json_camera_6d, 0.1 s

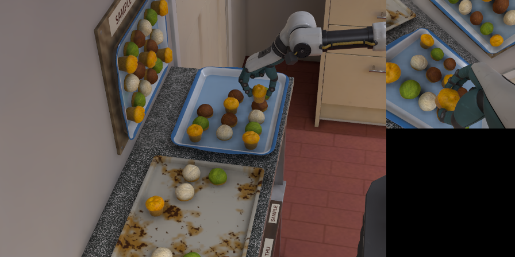R 183 -104 1686, 6 77 63, -98 -7 17, 36, tips 16 20 124, 23 71 126, 7 72 125, -10 42 59, -22 40 54. Base. Camera 1112, -6 -77 -64
{"arm": {"position": [0.183, -0.104, 1.686], "rotation": [-0.178, 0.633, -0.753, -0.982, -0.070, 0.174], "gripper": 0.036, "thumb": [0.016, 0.020, 0.124], "index": [0.023, 0.071, 0.126], "middle": [0.007, 0.072, 0.125], "ring": [-0.010, 0.042, 0.059], "little": [-0.022, 0.040, 0.054]}, "base": [0.000, 0.000, 0.000]}

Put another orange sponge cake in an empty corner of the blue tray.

{"arm": {"position": [0.196, -0.141, 1.729], "rotation": [-0.296, 0.629, -0.719, -0.953, -0.146, 0.265], "gripper": 0.021, "thumb": [0.016, 0.025, 0.123], "index": [0.024, 0.069, 0.125], "middle": [0.007, 0.070, 0.124], "ring": [-0.011, 0.041, 0.060], "little": [-0.021, 0.040, 0.054]}, "base": [0.000, 0.000, 0.000]}
